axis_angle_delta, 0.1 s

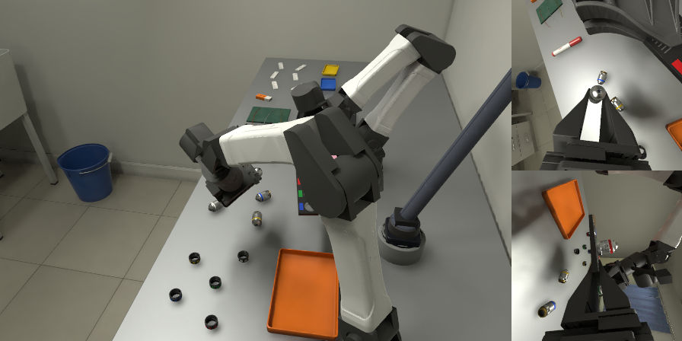R 222 -67 139, 24 95 -21, -6 23 97, 7. L 336 -50 130, -3 -67 -74, -71 54 -45, 23. Camera 153 681 687, 19 -79 -59, -98 -22 -3

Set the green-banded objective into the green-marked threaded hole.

right gripper: 0.0
left position: -2.3 1.5 0.8; rotation: -0.31 0.95 -0.06 6.3; gripper: 1.3
